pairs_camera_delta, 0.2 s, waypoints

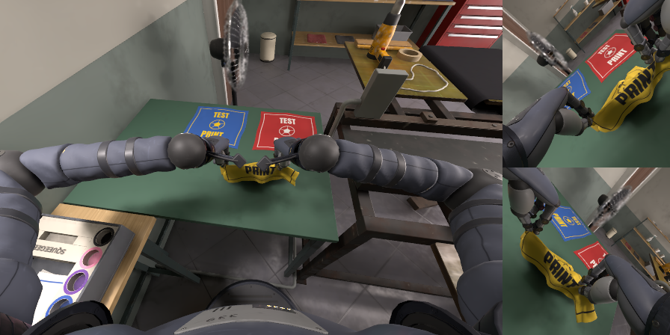R 88 -8 572, 0 52 85, -24 -83 51, 0, tips 16 40 125, 22 51 126, 4 48 126, -13 47 122, -28 49 109. L -89 -14 589, 0 52 85, -23 83 -51, 0, tips 15 -43 124, 23 -53 126, 8 -51 126, -13 -47 122, -28 -49 109. Base. Head 0 52. Camera 556, 0 -62 -79

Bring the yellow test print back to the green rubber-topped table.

R: position x=+0 y=+23 z=-2 rotation rx=-1.1 ry=+0.2 rz=-0.1 thumb thumb_x=+4 thumb_y=+37 thumb_z=-20 index index_x=-4 index_y=-23 index_z=-11 middle middle_x=+0 middle_y=-11 middle_z=-7 ring ring_x=+0 ring_y=+0 ring_z=+0 little little_x=+0 little_y=+1 little_z=+0 | L: position x=+0 y=+20 z=-2 rotation rx=-1.3 ry=+0.3 rz=+0.4 thumb thumb_x=+5 thumb_y=-35 thumb_z=-20 index index_x=-5 index_y=+25 index_z=-11 middle middle_x=-4 middle_y=+13 middle_z=-7 ring ring_x=+0 ring_y=+0 ring_z=+0 little little_x=+0 little_y=+0 little_z=+0 | base forward=+0 left=+0 turn_left=+0.0 | head pan=-0.2 tilt=+0.0
